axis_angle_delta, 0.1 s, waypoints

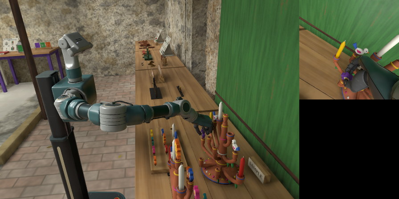R 707 -123 157, 10 19 -98, 98 16 13, 20, tips 15 29 124, 24 64 125, 7 65 125, -10 40 66, -22 39 60. Base. Camera 525 -1064 759, -8 91 -40, 100 6 -6

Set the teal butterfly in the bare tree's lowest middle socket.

position: -0.8 -0.5 3.3; rotation: -0.20 -0.93 0.32 0.1; gripper: 2.1; thumb: 0.0 0.0 0.0; index: 0.0 0.1 0.0; middle: 0.0 0.0 0.0; ring: 0.0 0.0 0.0; little: 0.1 0.0 -0.1
base: 0.0 0.0 0.0
